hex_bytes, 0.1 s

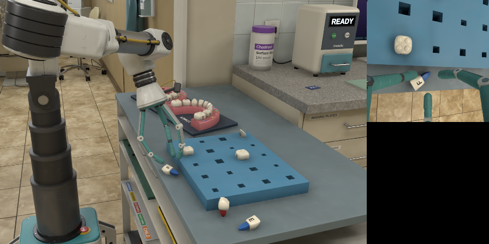R -26 471 931, 33 91 -24, -15 -20 -97, 42, tips 0 -28 199, 24 14 200, -24 14 199. Base. Camera 527, 1 37 93, 100 -2 0

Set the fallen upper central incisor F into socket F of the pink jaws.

800800800800800800C1F800800800800800800800800800800800800
